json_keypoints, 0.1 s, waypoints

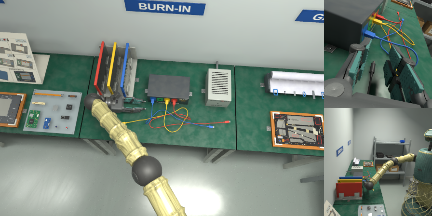R 947 -237 60, -32 -88 -36, -94 34 0, 34. Base. Camera 468 -171 1306, 31 -13 -94, -39 -92 0
{"arm": {"points": [985.0, -132.1, 102.7, 972.0, -246.5, 59.5, 921.2, -228.0, 59.5]}, "base": [0.0, 0.0, 0.000]}

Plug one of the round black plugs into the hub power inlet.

{"arm": {"points": [984.3, -134.0, 100.3, 971.4, -248.5, 57.1, 920.6, -230.0, 57.1]}, "base": [0.1, 0.0, 0.001]}
